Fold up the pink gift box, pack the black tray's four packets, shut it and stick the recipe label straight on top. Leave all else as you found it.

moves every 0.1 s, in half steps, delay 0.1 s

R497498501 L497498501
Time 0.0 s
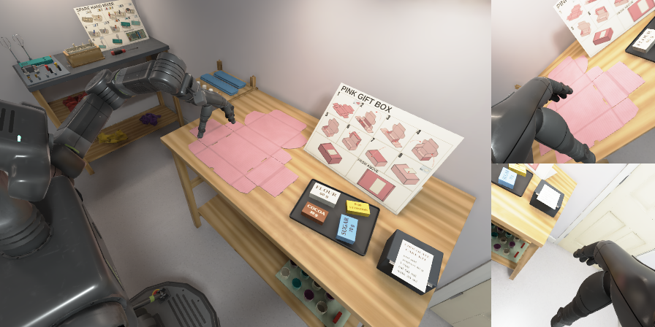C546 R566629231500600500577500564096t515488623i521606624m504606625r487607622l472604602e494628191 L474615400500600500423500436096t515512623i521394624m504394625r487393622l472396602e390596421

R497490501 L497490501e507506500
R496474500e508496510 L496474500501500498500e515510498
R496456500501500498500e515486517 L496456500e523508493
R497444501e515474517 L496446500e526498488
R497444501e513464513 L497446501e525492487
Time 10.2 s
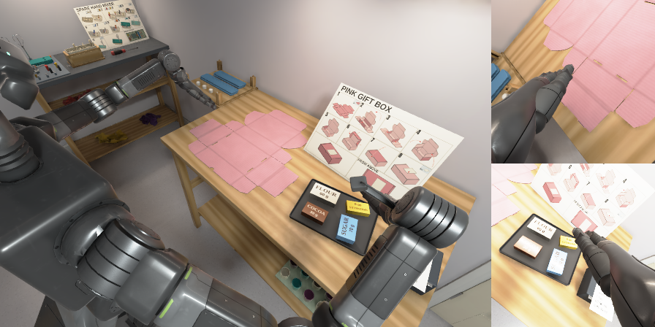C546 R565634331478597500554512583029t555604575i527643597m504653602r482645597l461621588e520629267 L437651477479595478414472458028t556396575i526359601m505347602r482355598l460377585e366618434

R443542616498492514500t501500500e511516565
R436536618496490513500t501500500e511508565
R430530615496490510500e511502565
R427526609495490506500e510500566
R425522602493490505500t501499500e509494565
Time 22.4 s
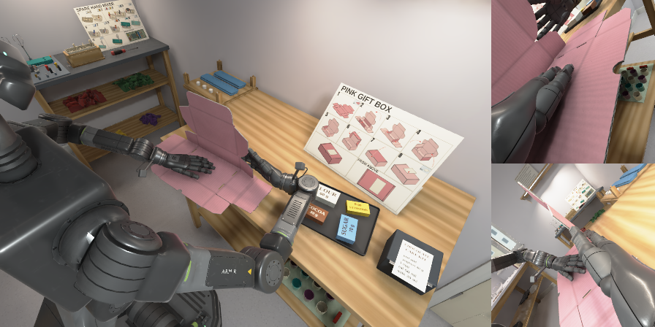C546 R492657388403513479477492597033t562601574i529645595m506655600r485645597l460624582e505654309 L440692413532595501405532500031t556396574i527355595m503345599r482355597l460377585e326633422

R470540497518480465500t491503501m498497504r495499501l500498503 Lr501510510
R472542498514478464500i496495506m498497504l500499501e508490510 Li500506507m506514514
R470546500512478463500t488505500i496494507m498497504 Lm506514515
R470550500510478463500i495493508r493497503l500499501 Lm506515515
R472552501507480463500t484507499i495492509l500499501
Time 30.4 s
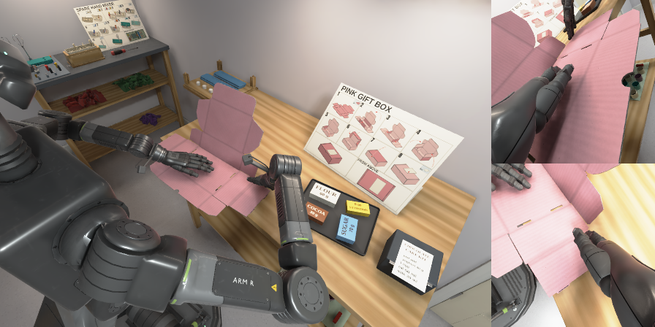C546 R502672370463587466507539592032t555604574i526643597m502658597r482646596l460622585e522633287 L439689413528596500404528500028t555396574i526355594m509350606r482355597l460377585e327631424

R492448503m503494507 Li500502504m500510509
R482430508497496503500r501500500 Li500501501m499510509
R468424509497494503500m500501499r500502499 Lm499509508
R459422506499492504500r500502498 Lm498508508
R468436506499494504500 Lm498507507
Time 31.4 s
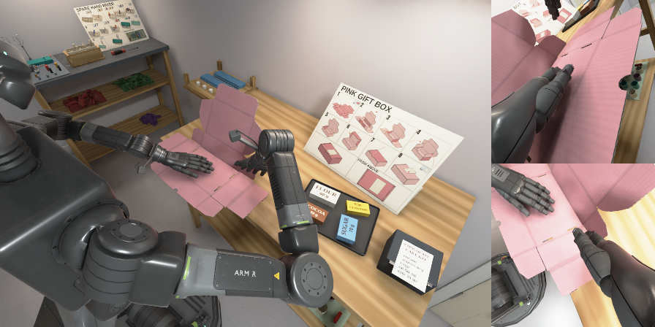C546 R494651371462584462501541591030t555604574i526643597m505654602r483645597l460622585e524628295 L439689413527596500404527500028t555396574i526357597m507348603r482355597l460377585e327631424

Lm494506506
R501500501
Lm495508508
R501500501
hold
hold
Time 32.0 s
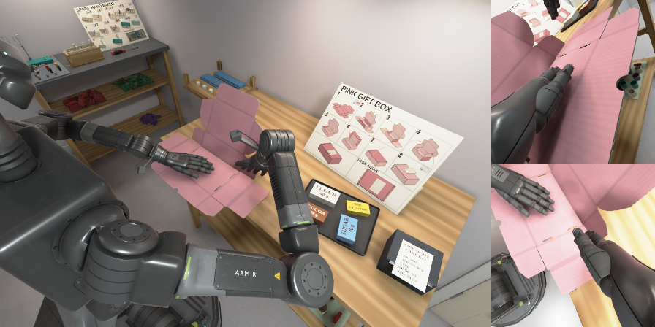C546 R494651371462584462501542591030t555604574i526643597m505654602r483645597l460622585e524628295 L439690413527596500404527501029t555396574i526357597m504347602r482355597l460377585e327631424

hold
R461494524499500499500 L490492502500488494500
R421488547497500497500 L473480500499480486500
R394484563496500496500 L444480484498486485500
R395488561497500494500 L423488465499502489500m501497498
R409516558498500496500 L410496450501512493500m503493493
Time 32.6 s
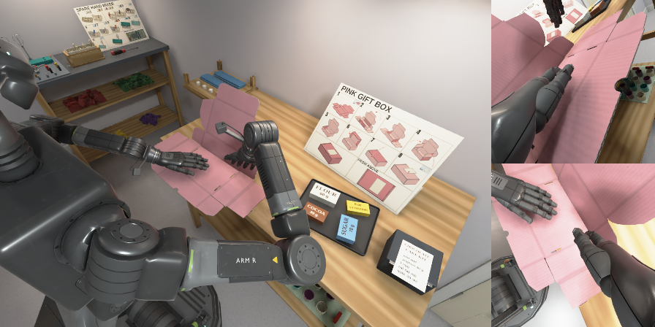C546 R480649380464584460502544590030t555604574i526643597m505654602r483645597l460622585e521630312 L432687411535594502406535493025t555396574i526357597m501355610r482355597l460377585e314631417

R427548556 L407498445500516494500m503493493
R443574554 L410498445500516494500m502496496
R450580552 L413500447500514494500
R466566534 L427500455500512497500
R485544516 L445500466499510499500
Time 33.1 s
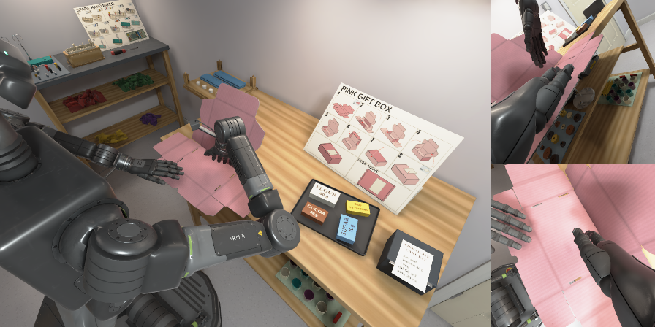C546 R463663394465584459503545589030t555604574i526643597m505654602r483645597l460622585e511638325 L409687399540592498408540504029t556396574i526357597m504346602r482355597l460377585e297617408

R499530504 L458498472499508499500
R499528501 L458500475500508497500m500500499
R500528494500500500500e501506490 L467500480
R501532484m500501499 Lm500500499
R502542477
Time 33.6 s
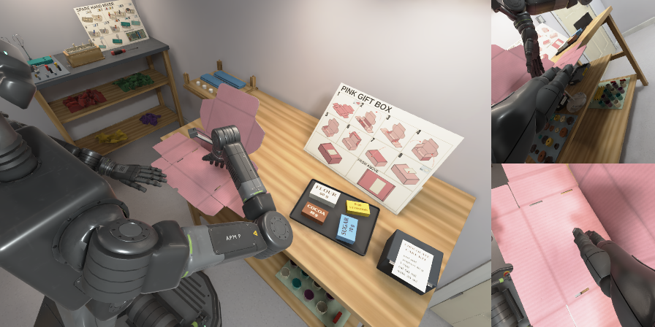C546 R462670395465585461503543590030t555604574i526643597m506655601r483646597l460622585e511640322 L399686393541591496410542510029t556396574i526357597m504347602r482355597l460377585e292611403

R502550472m498499500
R503548476m496497503r497496505
R502540483m495495506r496496506
Rm494490512r496492510
Rm494489514r495492511
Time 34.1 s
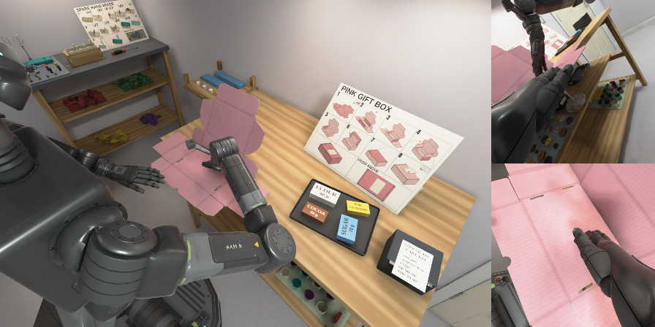C546 R461674392467589468504535594033t555604574i526643597m509661591r487652588l460622585e512643317 L398686392541591496410541510029t556396574i526357597m504347602r482355597l460377585e292611403

Rm493488515
Rm493488515r494490513
Rm492487516r494490512
Rm491486516r493488513 L506500503
Rm491486516r493488514 L507500504
Rm490485517r492485516 L507500504
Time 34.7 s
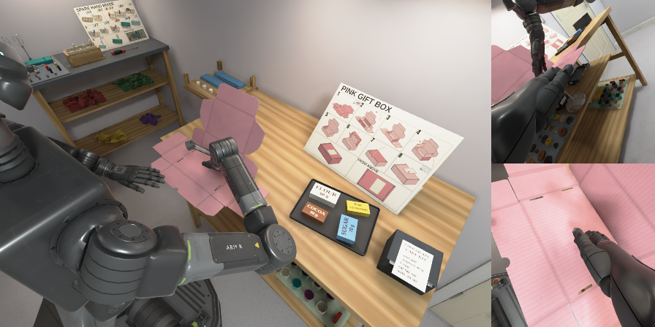C546 R462674393467589469504533594032t555604574i526643597m508658595r486650591l460622585e512643317 L399687392541591496410541510029t556396574i526357597m504347602r482355597l460377585e292612404

Rm490485517r492484516
Rm489484517r491485515
Rr492485515
Rm490484516r492485514
Rm490483517 L497506497503500500500
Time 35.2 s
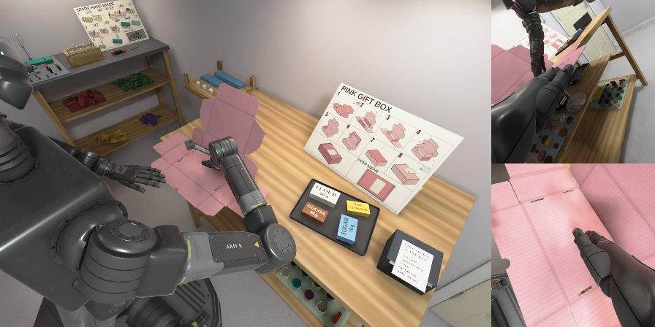C546 R461674393468590470503533595031t555604574i526643597m505657597r483648593l460622585e512642317 L399687393541591496410541510029t556396574i526357597m504347602r482355597l460377585e293612404

Rr493485515 L488514495507500498500
Rm491482517 L483520492508500497500
Rm491482517r493485515 L480522492510500498500
Rm492481518r494483516 L480522492510500498500
Rm492481518r494482517 L480522492510500498500
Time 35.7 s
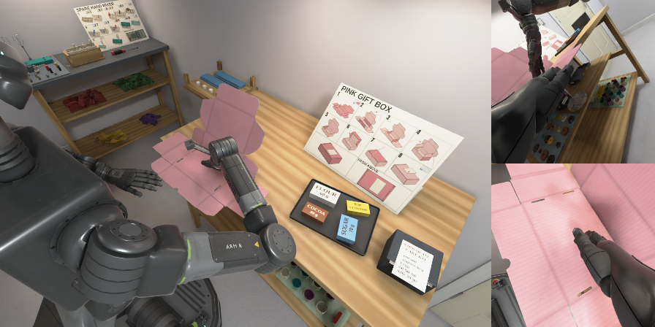C546 R461674393468590470502532595031t555604574i526643597m504656599r482647594l460622585e512642317 L395691391543590501410542513029t556396574i526357597m504347602r482355597l460377585e288615396

Rm492480518r494481517 L491544498513500495500e493534469
Rm492480518r494481517 L509572502515500489500e505572464
Rm492479519r494481517 L532568510512502490500
Rr494481517 L546538515
Rm493478519r495480517 L553510525
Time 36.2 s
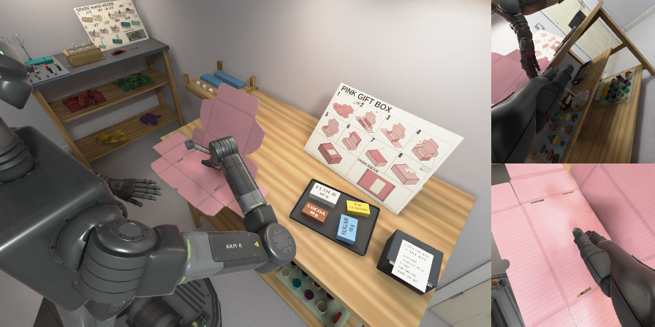C546 R461673394468590471502532595030t555604574i526643597m504655600r482646596l460622585e512642317 L396703392549587510413547518029t556396574i526357597m504347602r482355597l460377585e291629391

Rr495480517 L552502526
Rr495480517 L538488518
Rm493478518 L516468506
Rm493478518 L503452497
L500448497
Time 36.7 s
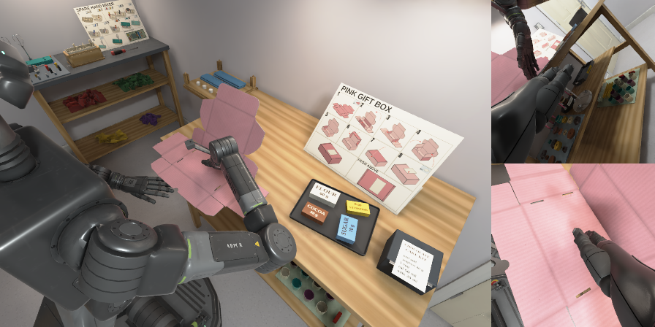C546 R462673394468590471502531595030t555604574i526643597m504654601r482645597l460622585e512642317 L404700396548587510413546518029t556396574i526357597m504347602r482355597l460378586e294629396

Rm493478518 L507446504496500499500l500499499
Rr495481516 L516446512493500499500
L521452516490500502500
L519462515489500503500
Rm493479518 L518470516490500505500l497496495
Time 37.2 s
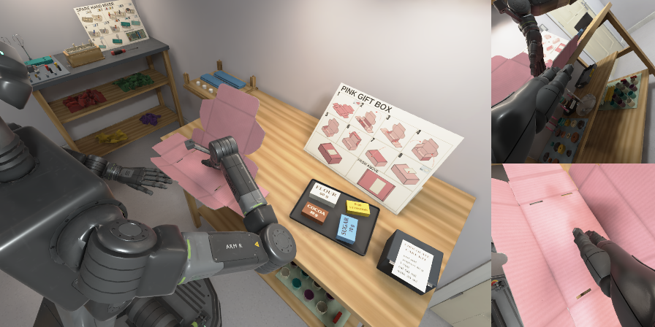C546 R462673394468590471502531595029t555604574i526643597m504653602r482644598l460622585e512642317 L406689397547588505413546515029t556396574i526357597m504347602r482355598l462380588e295621403

Rr496482516 L516474515490500508500
L516474515490498508500l496497496
L518476513488498508500l496497496
Rr496483515 L516482512489500509500
L513484512491500510500l496497495
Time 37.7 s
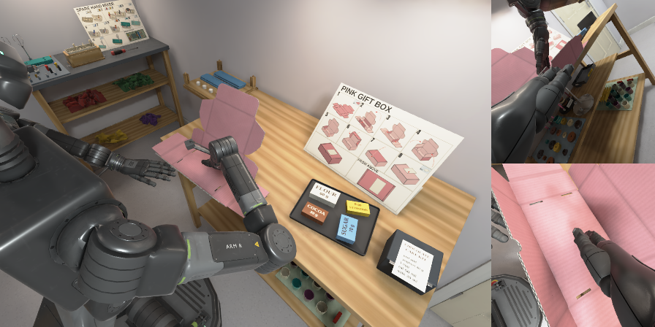C546 R462673394468590471503531595029t555604574i526643597m504653602r482644598l460622585e512642317 L408683399542591497410542511029t556396574i526357597m504347602r482355597l462379588e300613412

Rm494479518 L513486512492500509500l496497495
Rr496483514 L515486511489498509500l495496494
L515484513491498510500l495495494
Rm493479517 L518482519491498516500e534460534
L521482525491498522500e543454539
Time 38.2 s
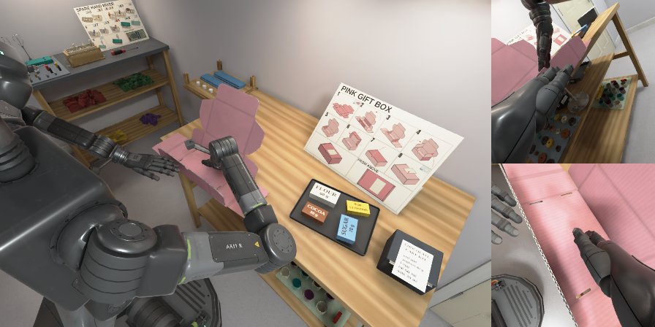C546 R462673394468590471503531595029t555604574i526643597m504653602r482644598l460622585e512642317 L410680401535593491407536507029t556396574i526357597m504347602r482355597l460376584e306605419

Rr496483514 L524484530490498526500l496498496e554454541
L529488537494498533500e560462541
L532498542499498537500e564476540
L533512541502498540500l497500499e574488541
Rr496484514 L530522535502498537500l500502503e574490538
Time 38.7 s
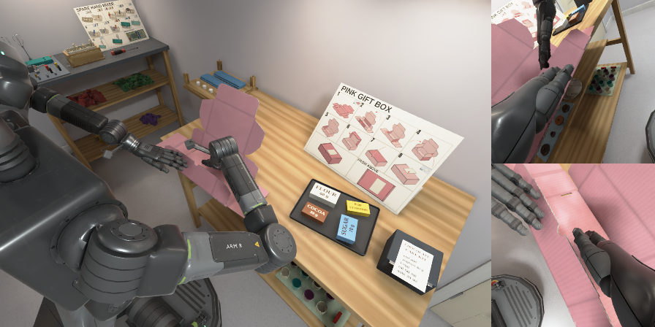C546 R462673394468590471503531595029t555604574i526643597m504653602r482644598l460622585e512642317 L415677409511598487401512505029t555396574i526357597m504347601r485354597l457374580e320597429

L522520523501498525500r497502502l502503505e555494526
Lr492504504l502504506e535498515
Rm495479517r498484514 Lm498500501r489503504l501504505
Rm496479518r499484514 Lm497500501r488504504
Lm496501501r487504504l500504504
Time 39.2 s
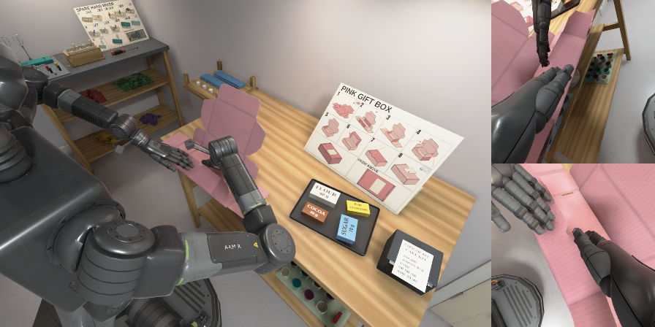C546 R462673393468590471504532595030t555604574i526643597m503654601r481645597l460622585e512642317 L417678412505599490400505505029t555396574i526357597m507346602r491353594l460375582e323597430

L500508497493498507500r486505505l500504505
Rm496479518r499484514 L488494484493500496500m495500500r485504505l501504505e470514483
L475490469491500486500m497500500r486504505e438518467
L461492456492498479500m501499500r489505505l500501501
L458504451493498478500l500499498
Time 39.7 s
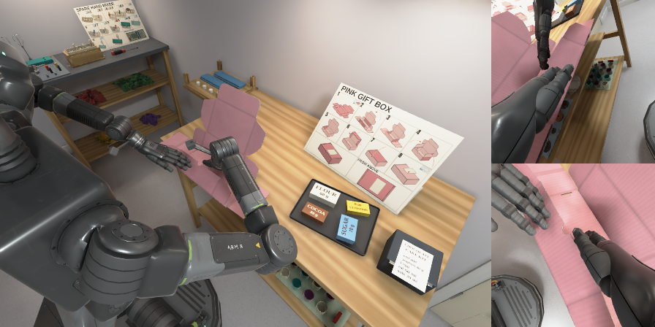C546 R462673394468590472504531595029t555604574i526643597m506653602r484644598l460622585e512642316 L415676407515598487401516506029t555396574i526357597m502347602r478356598l460379588e313600424

Rm493479517 L461516451495498482500r498502502l500498498
Rr496485514 L462506471493496499500m501499498r501500500l500498498
L456486492489494517500r503498499e459490465
L451466506486494530500r506497497e457486461
Rr497485513 L445462510482494535500m500499498r506498498
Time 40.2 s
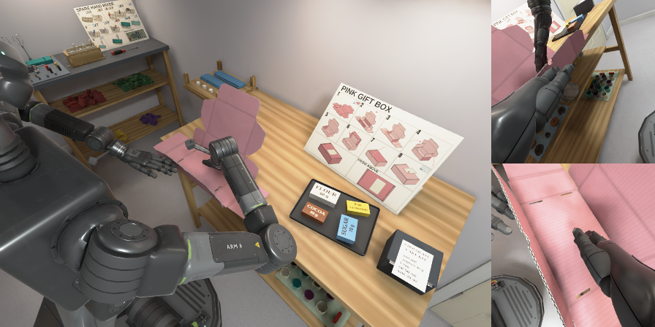C546 R462673394468590471504531595029t555604574i526643597m505653602r483644598l460622585e512642316 L403676400518597482402519501029t556396574i526357597m504348604r477357599l460377585e300600414

Rr497486513 L450464514483494536500m500498497r504498497
Rm493480517 L456466522486492536500r502497497
Rr497486512 L460466532488490537500m500497497
Rr496487512 L464468540489490536500r500497497
L468470544490490537500m500497496r500498497
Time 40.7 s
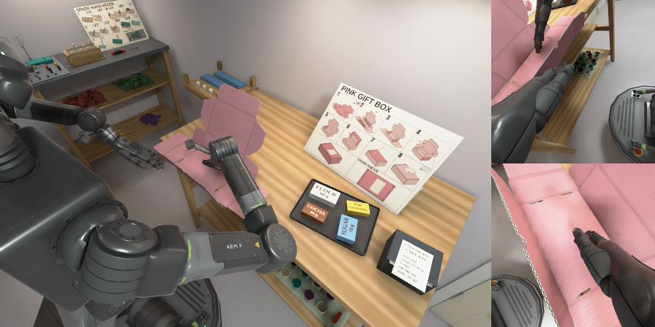C546 R462673393468590471504532595030t555604574i526643597m505653602r483645598l460622585e512642316 L389667404491595470401489494029t556396574i526357597m504347603r482355598l460377585e296598410

Rr496486512 L469472545490490537500
Rm493479518r497486512 L471472544490488537500m500500499
L469472545490488537500m500501501r500499498
L479478532494492527500r500498497
Lr500498497
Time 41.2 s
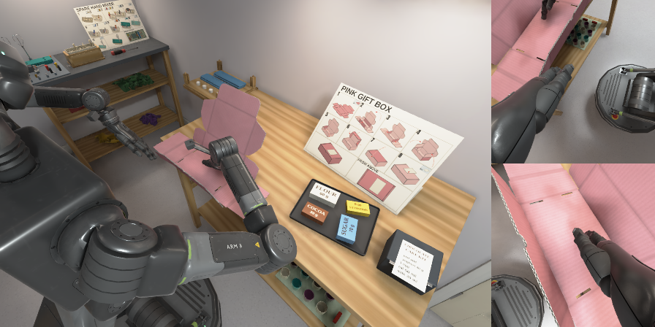C546 R462673393468590471504532595030t555604574i526643597m504654602r482645598l460622585e512642316 L380659414467586460410459487029t555396574i526357597m504346602r483357600l460377585e300596414

hold
hold
hold
Rr497487512 Lr500497497
hold
Lr499497496
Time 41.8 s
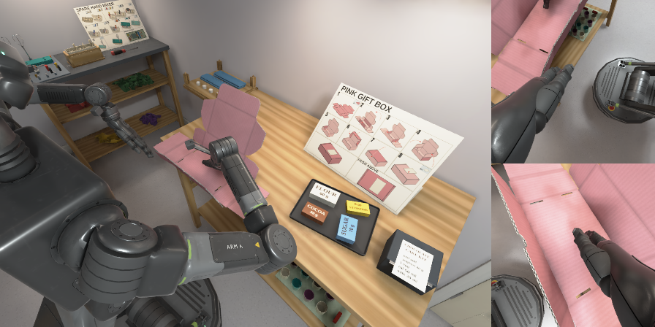C546 R462673393468590471504531595030t555604574i526643597m504654602r482645597l460622585e512642316 L379659415465584460411456487029t555396574i526357597m504347602r483355598l460377585e300596415

hold
Lr500500499
L501500501r500501501
hold
Rm493478518 L509508505
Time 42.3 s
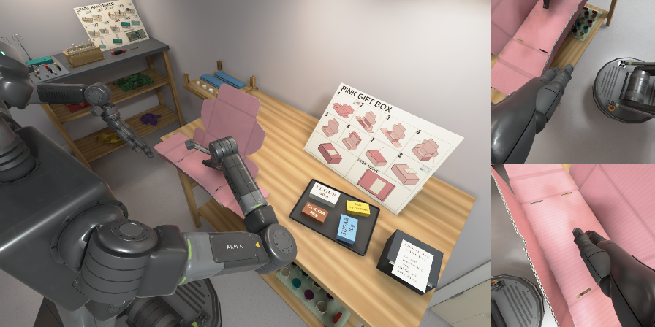C546 R462673393468590471504532595030t555604574i526643597m504654602r482645597l460622585e512642316 L379659415465584460411456487029t555396574i526357597m504347602r482355597l460377585e300596414

L525532520
L544546538
L562532551
L579508553e579488556
L592492535
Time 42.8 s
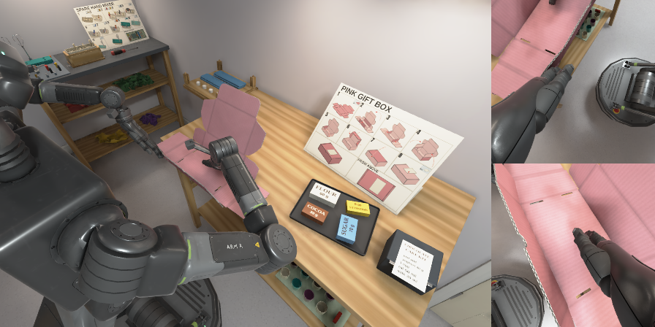C546 R462673394468590471504531595030t555604574i526643597m504653602r482644598l460622585e512642316 L390665424464584459411456487029t556396574i526357597m505347603r482355598l460377585e313596424

L600492510
Rm494478518r498488512 L598494481500500500500
L589496462i502497498
L566498436i502498498e555492520
L541502429i502499500
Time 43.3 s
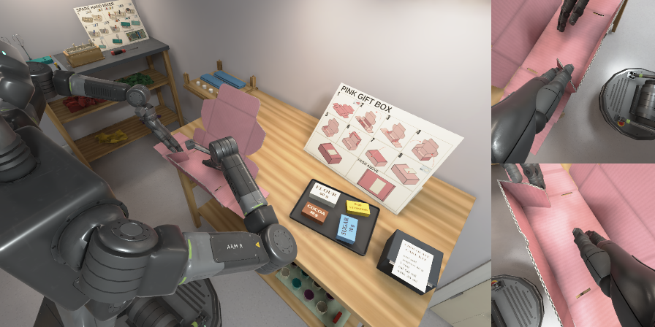C546 R462673393468590471504531595029t555604574i526643597m505653602r483644598l460622585e512642316 L411664419464584459411455487029t556396574i526356597m504347602r482355598l460377585e332594434

Rr497489511 L518502451i502499499
L510500492i502500500
Rm493478518r497489510 L521494549
L532488589
L523478611
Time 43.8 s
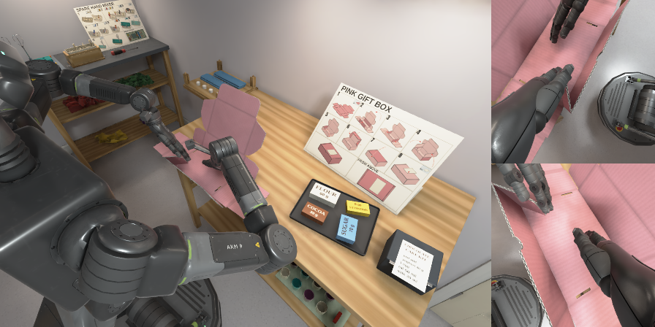C546 R462673393468590471504532595030t555604574i526643597m505653602r483645598l460622585e512642316 L417663421464584460411456487029t556396574i528356597m504347602r482355598l460377585e337593435

L505470613i499500500e516492504
L490462612e511488502
L484462610e516490504
L485472611e523498505
Rm492478518 L494486614e541504508
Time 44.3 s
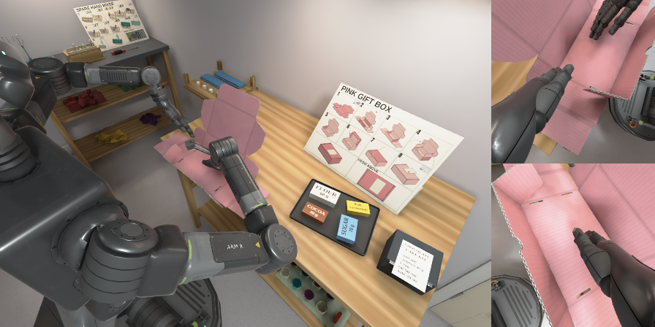C546 R462673393468590471504531595029t555604574i526643597m505653602r483645598l460622585e512642316 L415655449465584459411456487029t556396574i527356597m504347602r482355598l460377585e341592436

L505506605e558512510
Rr497489510 L517524586e571520511
L535550551
L537564510
L511550453
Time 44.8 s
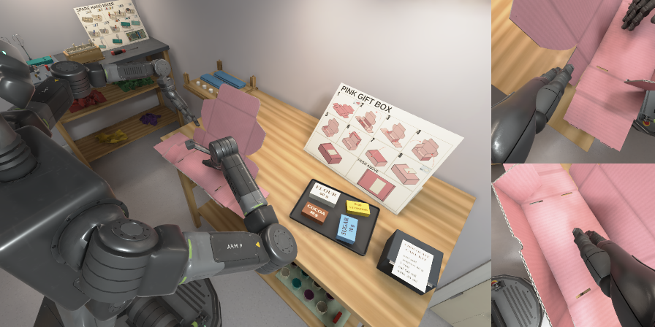C546 R462673394468590472504531595029t555604574i526643597m505653602r482644598l460622585e512642316 L419663466464584459411456487029t556396574i527356597m504347602r482355598l460377585e356598438

L479520413
L467494391e410480491
L481484388i501501501e432474489
Rr497490510 L516482390e470480494
L551486400e514486502
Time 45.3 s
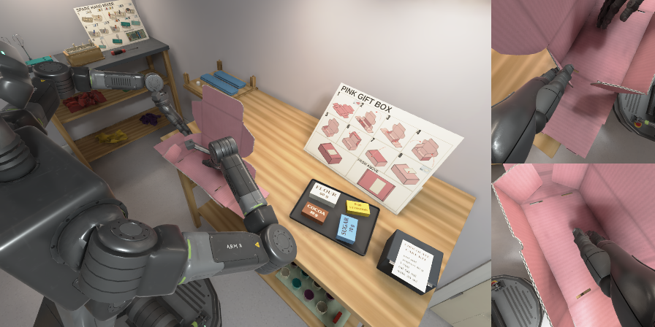C546 R462673394468590471504531595029t555604574i526643597m504653602r482644598l460622585e512642316 L416664442465584460411456486029t556396574i525356597m504347602r482355598l460377585e340594436

L583498427e558496510
Rr497490510 L589506459i502500500e577502511
Rm493478519 L562510483
hold
Rr497490509 Li499500500m501499498
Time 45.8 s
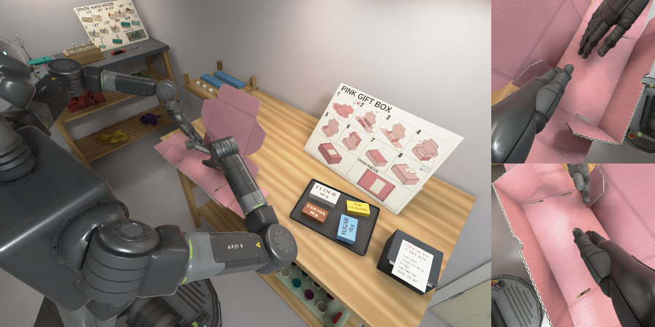C546 R462673393468590471503531595030t555604574i526643597m504654602r482645598l460622585e512642316 L431664431464584460411456487029t556396574i527357597m504347603r482355598l460377585e352594438

hold
Rm493479518
Lm499500500
hold
hold
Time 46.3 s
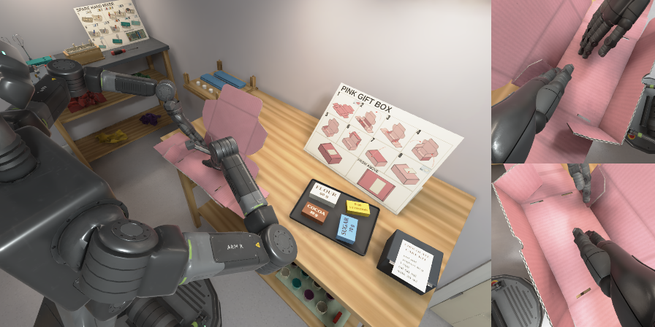C546 R462673393468590471504531595030t555604574i526643597m504654602r482645597l460622585e512642316 L430664432464584460411456487029t556396574i526357597m505348603r482355598l460377585e352594438

hold
L501498501
Rm493479517r498490510
Lm499499500
L501500501
Lm499498498
Rm493478518 Lm499499499
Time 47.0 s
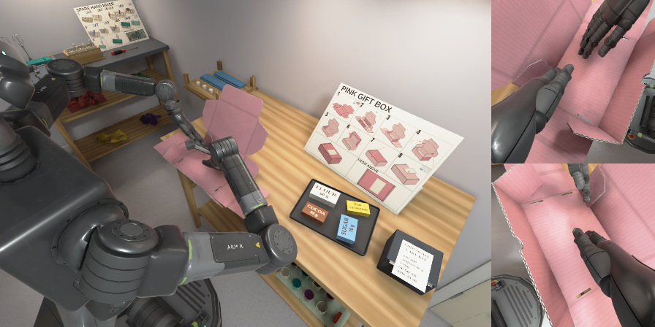C546 R462673393468590471504531595030t555604574i526643597m504654601r482645597l460622585e512642316 L430664432464584460411456487029t556396574i526357597m504347603r482355598l460377585e352594438

hold
Lm500500499e494518500
Lm500501501e490540499
Lm500502502e489556498
Rm493478519 Lm500496495e493556496
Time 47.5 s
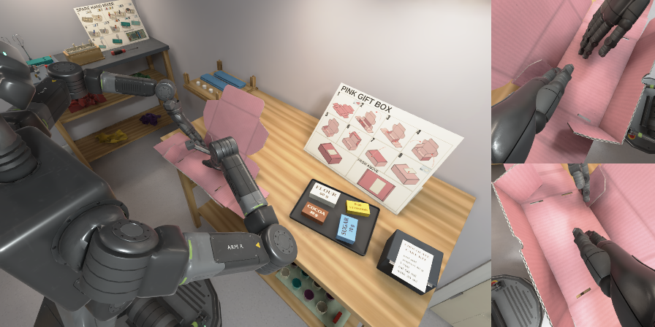C546 R462673393468590471504531595030t555604574i526643597m505654601r482645597l460622585e512642316 L430664432464584460411456487028t556396574i526357597m504349606r482355598l460377585e350600437

Lm500495493e494558495
Lm500495493e498556493
Lm500496494e498558490
Rm493477519 L503500500e502558489
Lm500496494e506558487
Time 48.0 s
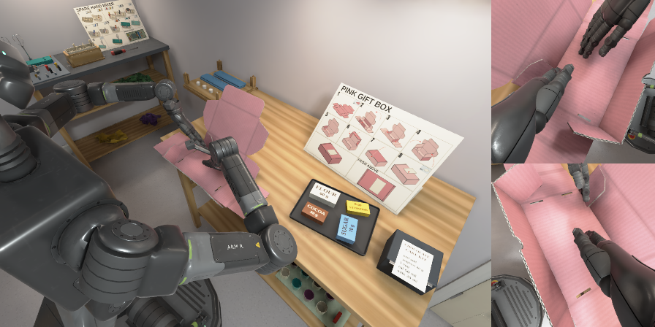C546 R462673393468590471504532595030t555604574i526643597m505654602r482645597l460622585e512642316 L430664432464584460411456487028t556396574i526357597m504348604r482355598l460377585e350615435

Lm500497493e511558485
Lm500497493e512558484
Lm500499496e515558481
Lm500496493e517558478
Lm500499499e522556476
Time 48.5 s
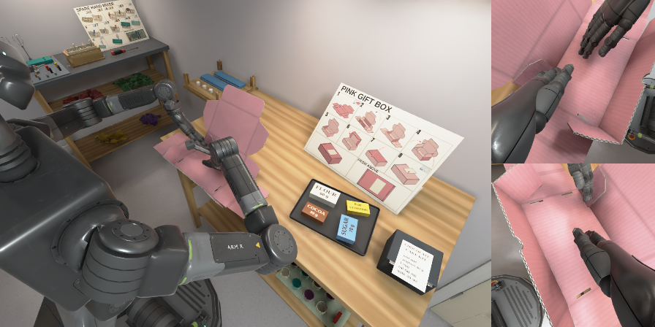C546 R462673393468590471504531595030t555604574i526643597m505654602r482645597l460622585e512642316 L430664432464584460411456487029t555396574i526357597m505346599r482355598l460377585e353629431

L500500497e523556475
Rm493476519 L475500477m500501502e490546475
L445500453m499501502
L433476455m499501502
Rm492477518r497490510 L441446473m500500501
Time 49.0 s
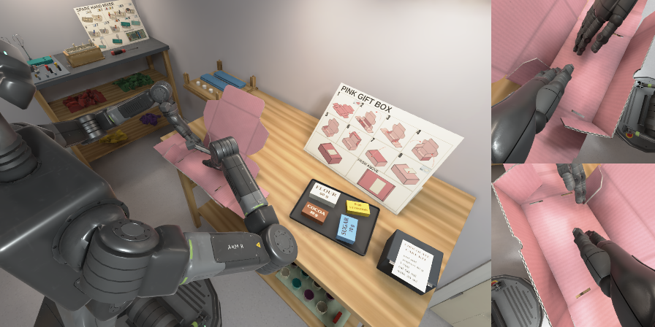C546 R462673393468590471504531595029t555604574i526643597m505653602r483644598l460622585e512642316 L423664426464584460411456486030t555396574i526357597m504345599r482355598l460377585e347638426

L450428495500500497500m500501503
Rr497490510 L452432508502500491500
L444460514506496481500
L433494514509494473500
Rr497490509 L424516515510494468500
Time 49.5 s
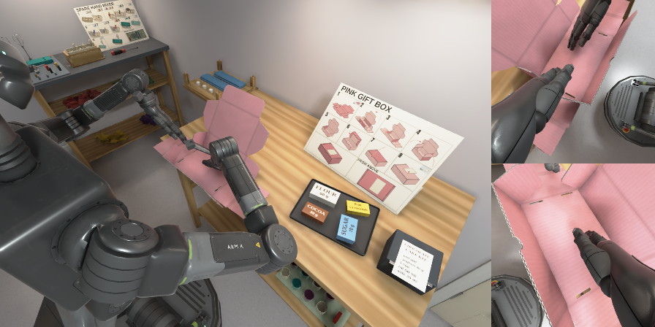C546 R462673393468590471504531595029t555604574i526643597m505653602r483645598l460622585e512642316 L410651426473589463408465483029t556396574i526357597m504346602r482355598l460377585e329633424

L423522516513494465500
L435526511511498470500
Rm492477519 L448532507512502478500
L458538505511504483500
L459540506512504484500e435466446
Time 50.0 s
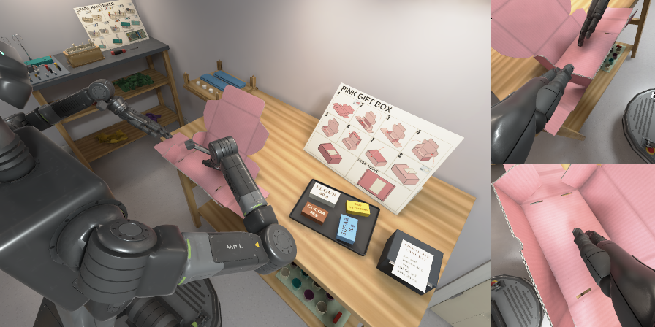C546 R462673393468590471504531595030t555604574i526643597m504654601r482645597l460622585e512642316 L394657429497596472402491480029t556396574i526357597m504347602r482355598l460377585e300623408

L458542505512506484500e453506438
L459544503511506485500e471554428
Rm493476520r498490510 L456546503511504485500e481570420
L456552503516506482500
L458558502522508479500
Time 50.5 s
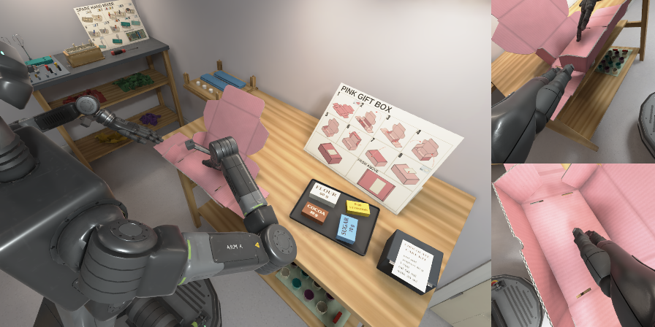C546 R462673393468590471504531595030t555604574i526643597m504654601r482645597l460622585e512643316 L383668430511598482402508484029t556396574i526357597m504347602r482355598l460377585e292633390

Rm493475520 L467560500526508480500
L479558500532508483500
L490552499533508484500
L493552499533508484500
Rm493475520 L496562502533508484500
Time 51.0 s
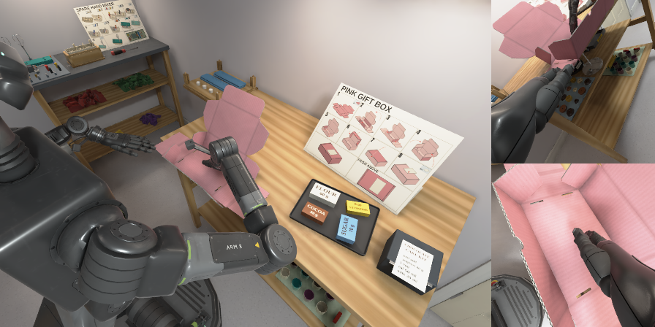C546 R462673393468590471504532595030t555604574i526643597m504654601r482645597l460622585e512643316 L377682431527596505404528495029t556396574i526357597m504347602r482355598l460377585e293647369

L499574504533506484500
Rr498490511 L507590507530504484500
L515598511526504486500
Rm493474520r498490510 L529570524519502491500
Rr499486512 L541528538
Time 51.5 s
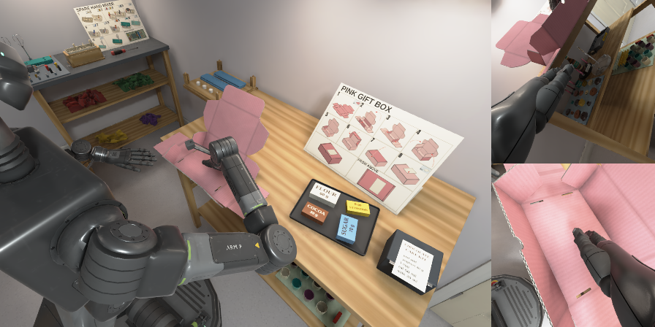C546 R462673393468590471504532595030t555604574i526643597m504654601r482645598l460622585e512643316 L378702433541587527409540508029t556396574i526357597m504347602r482355598l460377585e305660358

L549496547
Rr498490509 L549490547
Rr498491508 L535474532
L518456516
Rm493476519r498492508 L504442504
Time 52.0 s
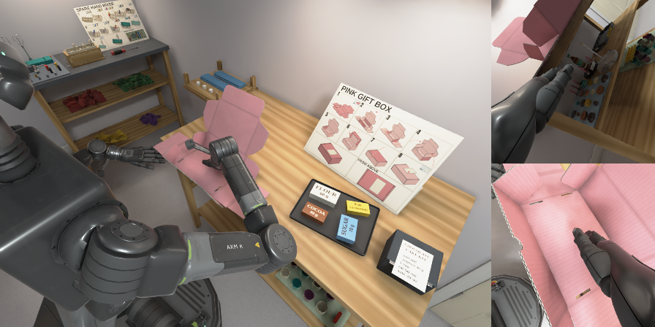C546 R462673394468590472504531595029t555604574i526643597m504653602r482644598l460622585e512642316 L388701443541586530409540509029t556396574i526357597m504347602r482355598l460377585e308662368

Rr498491509 L501440501
L512450511499502499500
Rr498491509 L524462527494506497500
L530452527487510496500m500499499
L526432516478516494500
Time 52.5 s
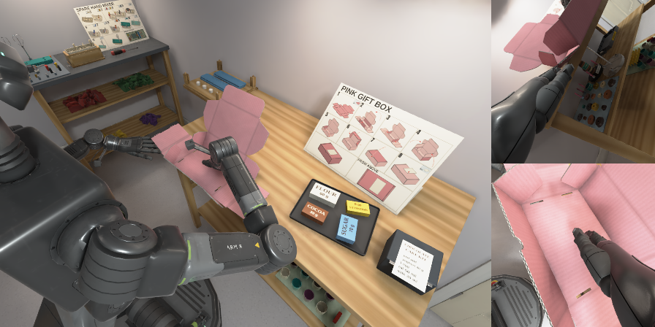C546 R462673393468590471504532595030t555604574i526643597m504654602r482645597l460622585e512643316 L390689446543586527410541510028t556396574i526357597m504348604r482355598l460377585e307659376

L521422503474520493500m500498497
L521424500473522494500i500499499
L528428493472522498500i501498498
L532432489470522503500
L525454490479514502500i501498497m500500501
